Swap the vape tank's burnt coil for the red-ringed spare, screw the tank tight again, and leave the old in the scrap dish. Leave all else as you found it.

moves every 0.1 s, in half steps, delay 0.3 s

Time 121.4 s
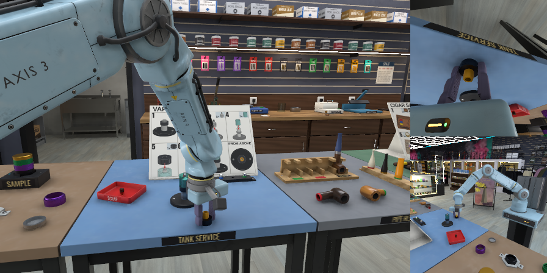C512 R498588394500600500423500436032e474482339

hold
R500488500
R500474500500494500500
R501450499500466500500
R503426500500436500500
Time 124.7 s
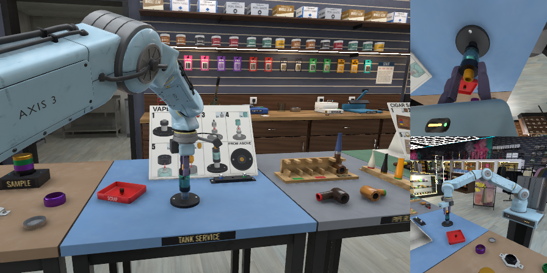C512 R486566422500600500509500400031e467490347

R487502510497606500500
R489502511499608501500
R490502513499608501500
R493502513497610503500
R497502514497610503500
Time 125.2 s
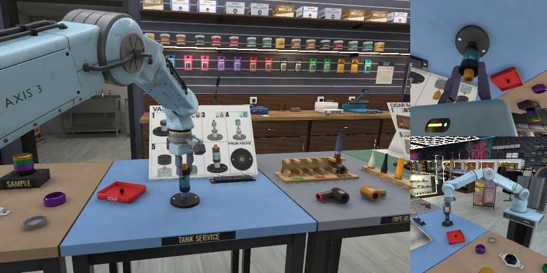C512 R482566424501600501422501437031e460489350

R500502514497608503500
R503502514499610501500
R504502513499610501500
R508502511499612501500
R510502510499610501500
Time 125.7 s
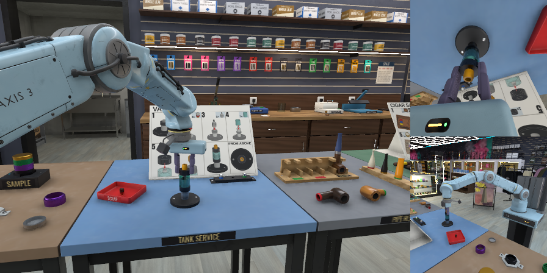C512 R482565428501600500406501534031e454495354

R510502507499612501500
R513502504499608501500
R513502502499610501500
R513502499499608501500
R511502497499610501500
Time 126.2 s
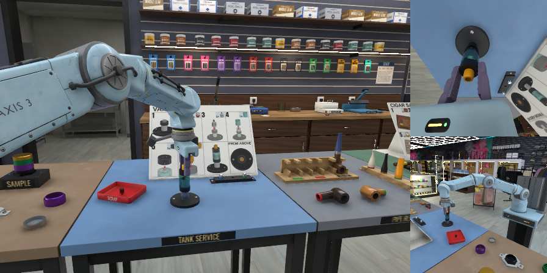C512 R485565430501600500482500598031e453502357

R510502493499610501500
R509502492499612501500
R506502489499610501500
R503502489499610501500
R500502489499610501500
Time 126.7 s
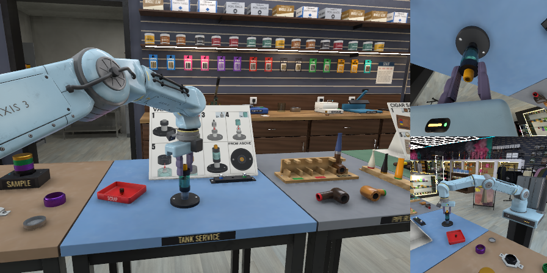C512 R489566429500600500575500566032e451502357

R499502487499610501500
R494502489499610501500
R493502490499606501500
R494502494500578500500
R494502497500550500500
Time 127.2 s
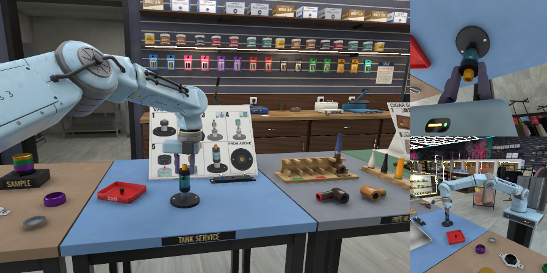C512 R489566425500600500595500469031e444500358

R496502499500538500500
R496502499500536500500
R497502500500534500500
R497504500500534500500e480518508
R497504500500528500500e477524511
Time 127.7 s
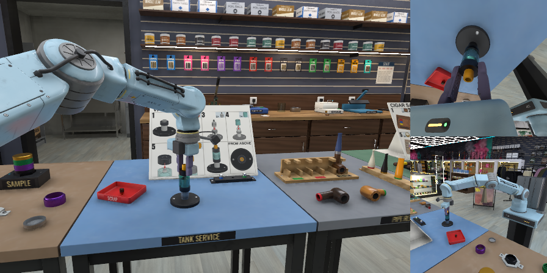C512 R488566423500600500561500421031e440500359

hold
hold
hold
R500500500500500500500
hold
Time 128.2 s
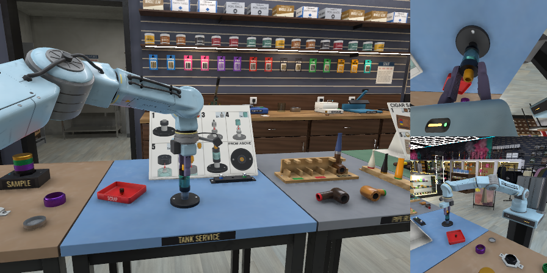C512 R487566423500600500542500409031e436502360

hold
hold
R501500501500500500510
R500500500500500500509
hold
hold
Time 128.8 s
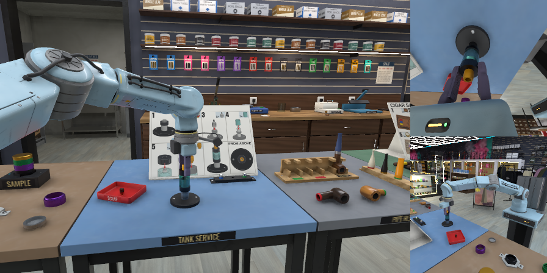C512 R487566423500600500542500409032e436502360

R503500503500482500500
R508502506500442500500
R513502507500408500500
R513500510501394501500
R511498514501390501500
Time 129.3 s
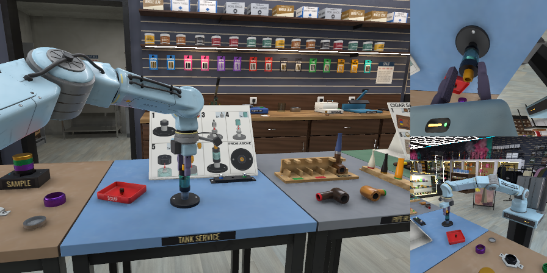C512 R488566423500600500559500419041e438502360

R508498517503390500500
R501500518503392500500
R497500517500390500500
R496500516500392500500
R491502514500392500500
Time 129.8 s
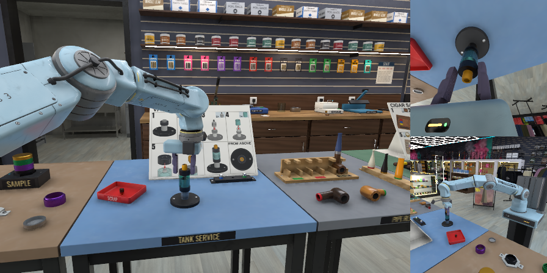C512 R490566427500600500600500507041e447502358

R487500513501390499500
R484500510501388501500
R484500507501392501500
R484502504500390500500
R482500501501390499500
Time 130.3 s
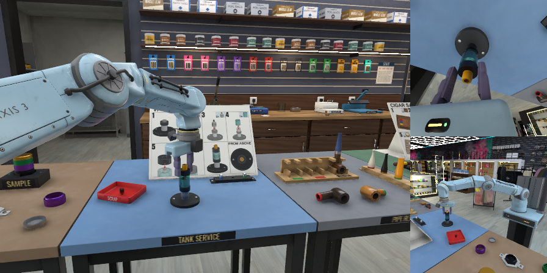C512 R487566431500600500545500589041e451505358

R483498497503392500500
R485498493500392500500
R485500490500390500500
R487500487501390499500
R492498483503392500500
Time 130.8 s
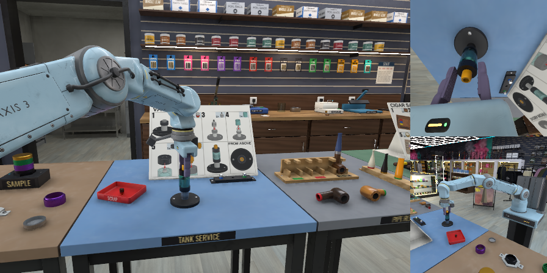C512 R483566430500600500447500585041e451501357

R493500484501392501500
R496500484500390500500
R502500482501390499500
R504498482503390500500
R509498483503392500500
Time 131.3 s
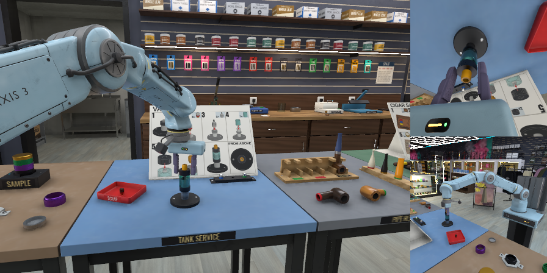C512 R481566426500600499400500497041e454493353

R510500487501390499500
R513500490500392500500
R516500493501396501500
R517500495501398501500
R517500497503400500500
